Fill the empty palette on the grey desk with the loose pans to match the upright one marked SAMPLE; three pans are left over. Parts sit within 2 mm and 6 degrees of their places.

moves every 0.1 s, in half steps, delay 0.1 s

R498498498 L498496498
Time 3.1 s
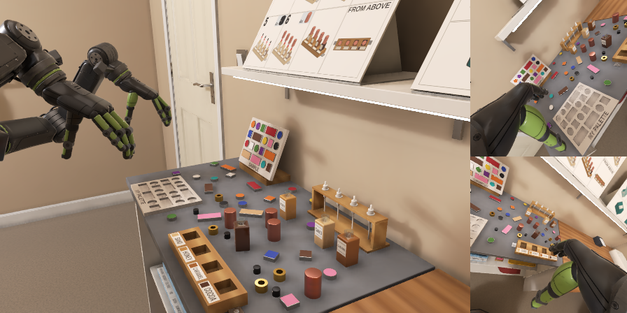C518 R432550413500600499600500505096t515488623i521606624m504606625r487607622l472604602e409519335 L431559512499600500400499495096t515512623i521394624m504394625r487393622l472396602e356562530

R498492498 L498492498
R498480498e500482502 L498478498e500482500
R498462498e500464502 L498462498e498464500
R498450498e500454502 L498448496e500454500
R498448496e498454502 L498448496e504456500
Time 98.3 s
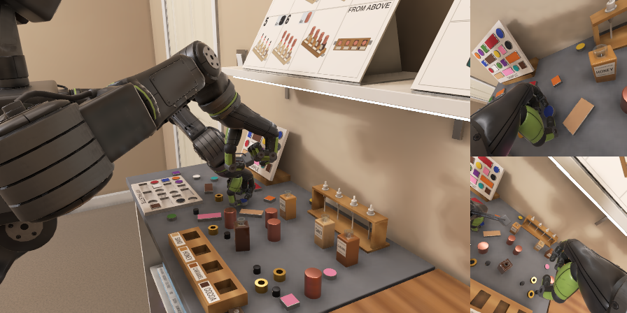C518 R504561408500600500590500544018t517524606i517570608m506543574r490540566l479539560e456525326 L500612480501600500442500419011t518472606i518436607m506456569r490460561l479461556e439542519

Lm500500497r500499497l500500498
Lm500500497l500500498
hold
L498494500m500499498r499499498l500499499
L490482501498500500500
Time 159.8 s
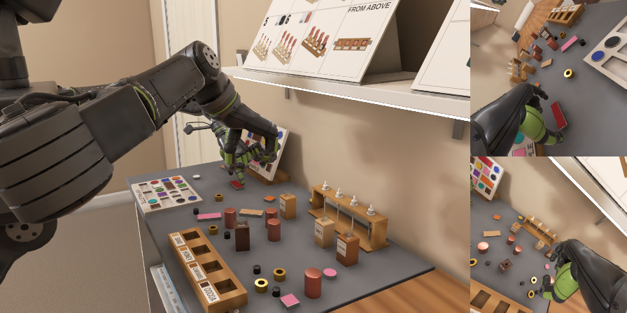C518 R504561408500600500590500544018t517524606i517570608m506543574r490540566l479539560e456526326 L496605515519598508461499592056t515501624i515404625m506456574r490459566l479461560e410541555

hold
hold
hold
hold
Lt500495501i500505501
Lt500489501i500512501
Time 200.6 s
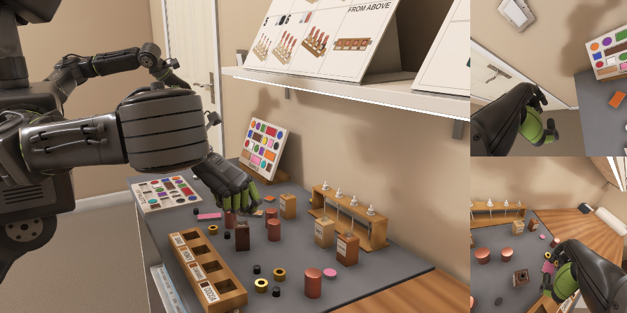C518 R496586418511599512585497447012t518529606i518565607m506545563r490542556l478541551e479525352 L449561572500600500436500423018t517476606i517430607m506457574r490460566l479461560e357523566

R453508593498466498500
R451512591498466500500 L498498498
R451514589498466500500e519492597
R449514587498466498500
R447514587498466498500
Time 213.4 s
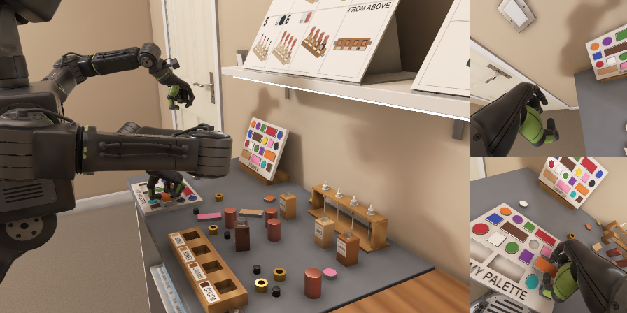C518 R444610485485599503590512543012t518528607i518565608m506545562r490543556l478542551e484555418 L449561572500600500436500423018t517476606i517430607m506457574r490460566l479461560e357522566

R506502496
hold
R498502496
R496502498497500490500t499505497i501493498
R496500498495500482500
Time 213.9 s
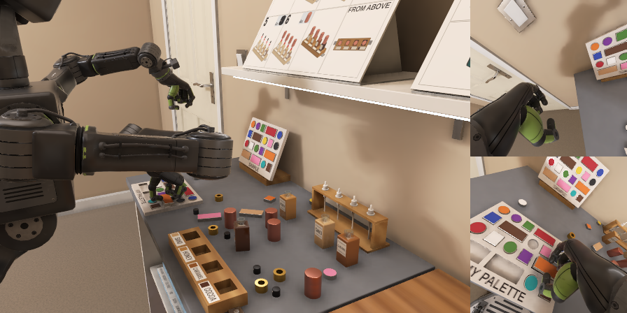C518 R445611485486599503590511542012t518528607i518565608m506545562r490543556l478542551e484556418 L449561572500600500436500423018t517476606i517430607m506457574r490460566l479461560e357522566

R496498500497500486500
hold
R500496498500500498500
hold
hold
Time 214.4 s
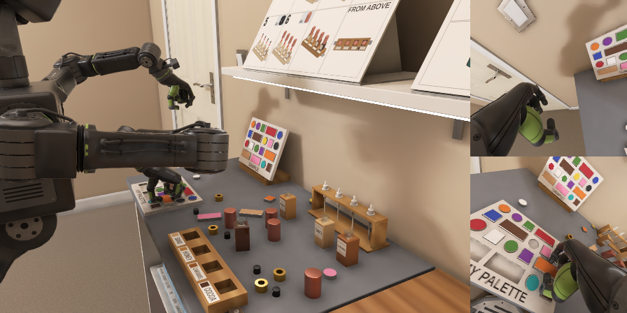C518 R445611485494600501591505542012t517528606i518565608m506545562r490543556l478542551e482554422 L449561572500600500436500423018t517476606i517430607m506457574r490460566l479461560e357522566

hold
Rt500502499i501496499
Rt501500500i500499500
Rt500498500i500502500
hold
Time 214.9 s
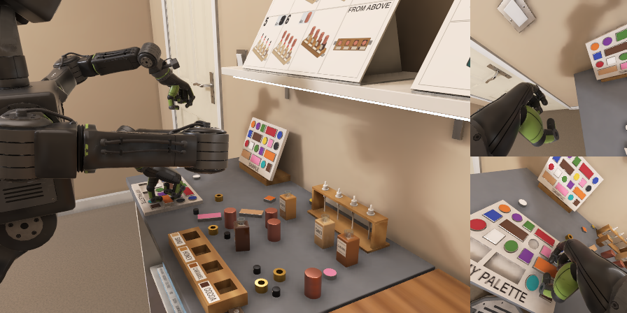C518 R445611485494600501591505542012t518528607i518565609m506545562r490543556l478542551e482554422 L449561572500600500436500423018t517476606i517430607m506457574r490460566l479461560e357522566

Ri499503500m500500501r500500501
Ri500501500m500499505r500500503l501498502
R500496496i500500499m500498507r500499503l500498505
R500488496m500498508r500498507l500499504
R504476492t499497500i499503499m500500506l500499503
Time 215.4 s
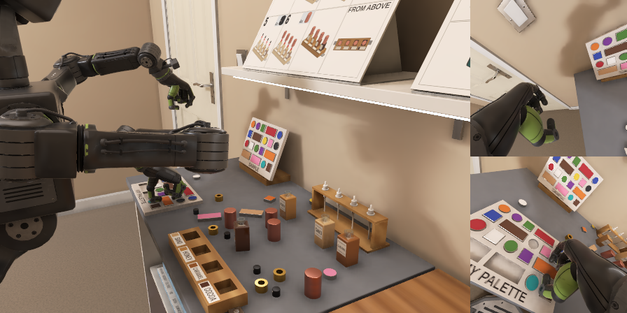C518 R445610485494600501591505542014t517526606i518567608m506544568r490542559l478540554e482554422 L449561572500600500436500423018t517476606i517430607m506457574r490460566l479461560e357522566

R509462483m500500504r500500504l500500502
R524454465r500500502e522448465
R543450444m500500501r500500502l501500502e530442434
R554452427498500502500e531454408
R558454423l500500502e526462394 Le498502500
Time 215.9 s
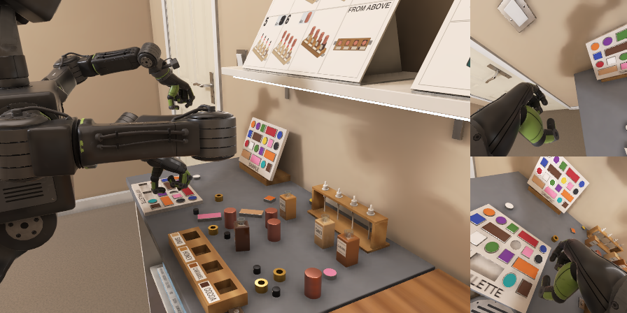C518 R452600476494600501590505542018t517523606i517570607m506543574r490540565l479539558e486545414 L448561572500600500436500423018t517476606i517430607m506457574r490460566l479461560e357522566

R558456423l500500502
R558456423500500498500l500500501
R558456421
R558456421
R558456421498500498500
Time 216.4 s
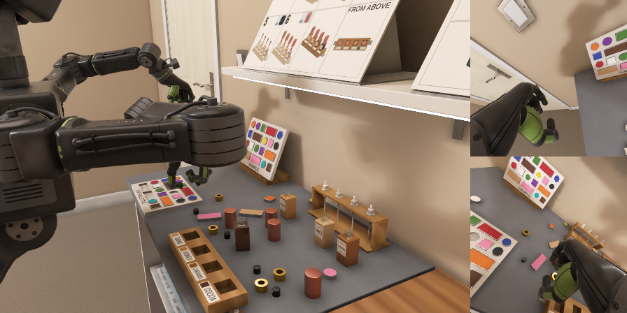C518 R468588455494600500590505542019t516523606i517570607m506543574r490540566l478539560e490536383 L449561572500600500436500423018t517476606i517430607m506457574r490460566l479461560e357522566

R556456421
R556456423500500498500
R558456423
R558454421500500498500
R558454421500500496500
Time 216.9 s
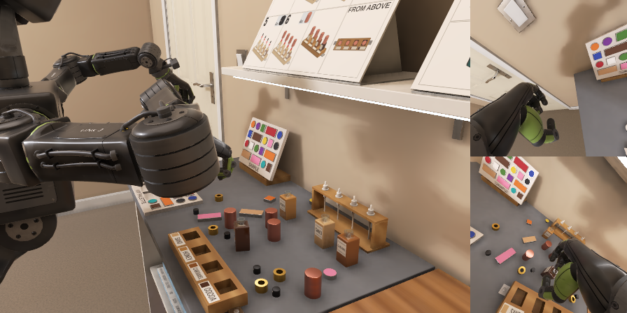C518 R484577435496600500590504542019t516523606i517570607m506543574r490540566l478539560e480533351 L449561572500600500436500423018t517476606i517430607m506457574r490460566l479461560e357522566

R556454421
R556454423500500496500
R554456425
R548460431500500496500
R539468446
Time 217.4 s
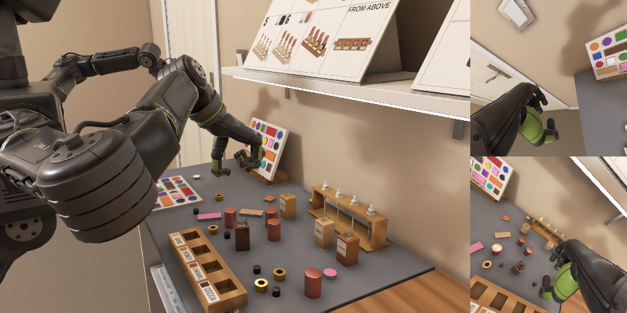C518 R497566417498600500591501542019t516523606i517570607m506543574r490540566l478539560e465534331 L448561571500600500436500423018t517476606i517430607m506457574r490460566l479461560e357522566

R528478460
R517486477
R507492490
hold
hold
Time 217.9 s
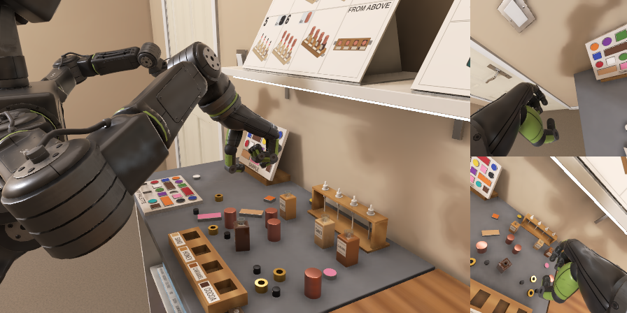C518 R504561408500600500590500543019t516523606i517570607m506543574r490540566l478539560e460535327 L449561571500600500436500423018t517476606i517430607m506457574r490460566l479461560e357522566

hold
hold
hold
R498500502
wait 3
Rt501500501i500501502
Rt501495509i498508511
Rt503482517i498521517
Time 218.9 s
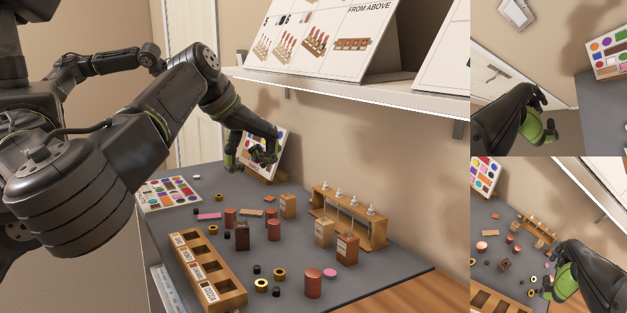C518 R504561408500600500591500543019t517523607i517571608m506543574r490540566l478539560e460535327 L449561571500600500436500423018t517476606i517430607m506457574r490460566l479461560e357522566

Rt499472515i499527513
Rt500472507i501521505
Rt498483500i501510500
Rt498492499i500506499
hold
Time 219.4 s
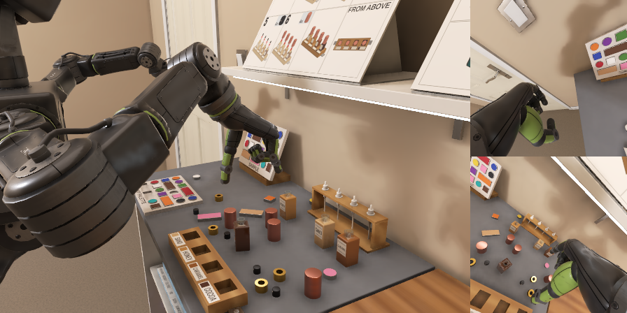C518 R504561408500600500591500542067t517491624i515602625m506543574r490540566l478539560e460535327 L449561571500600500436500423018t517476606i517430607m506457574r490460566l479461560e357522566

hold
R502502504t499505501i500497501
R507506512t499517501i500488501
R515516523498496496500i500488501
R526524537495492490500t500512500i500489500
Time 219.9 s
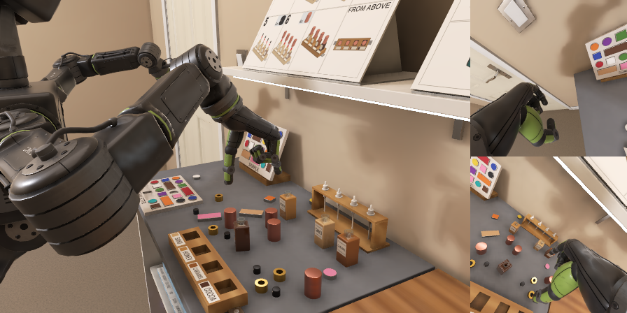C518 R506562410500600500590500543055t515500625i515595626m506543574r490540566l478539560e461535328 L448561571500600500436500423018t517476606i517430607m506457574r490460566l479461560e357522566

R535532556493488486500t500513500i500490500
R542538572491486482500t500514500i500489500
R545536582489484481500t500513500i500490500
R543532586489484481500t500510500i500489500e556496571
R543528586487484483500t500498500i500498500e555498581
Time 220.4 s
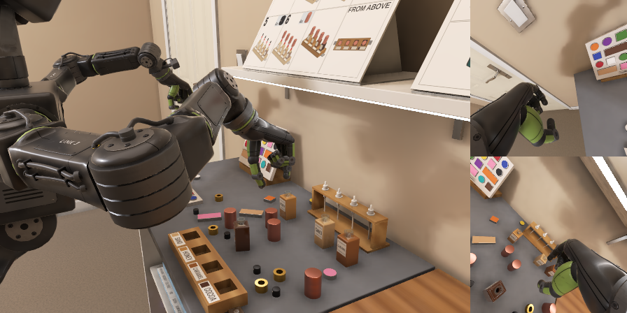C518 R517572427514599493584492554027t515519624i515579626m506543574r490540566l478539560e473536340 L449561572500600500436500423018t517476606i517430607m506457574r490460566l479461560e357522566

R543526586487484485500t500504499i500494499m500500499r500500499l501500499e551504587
R543528588487484487500t500499500i500497500m500500501r500499500l501500500e545504588
R543528588487484487500t500505499i500493499m500500499r500500499l500500499
R541528586487484487500t500502500i500497500m500500501r500500501l500500501
R537530586487484487500t500503500i500497500l500500501
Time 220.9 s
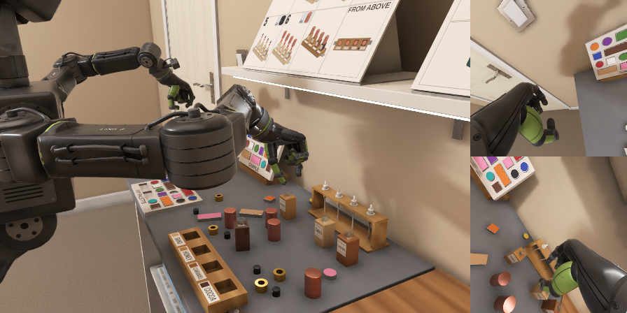C518 R529580450527595484574490567019t515523624i515570625m506543573r490540565l479539559e486536363 L449561572500600500436500423018t517476606i517430607m506457574r490460566l479461560e357522566

R533534586487484487500t500500501i499500500
R529540587487486487500t500502500i500496499r500500499l500500499
R531546582485486487500t500499500i500501500r499500500l500500499
R536552574481486489500r499500500
R541556558481488491500t500499500r500500501l500500501
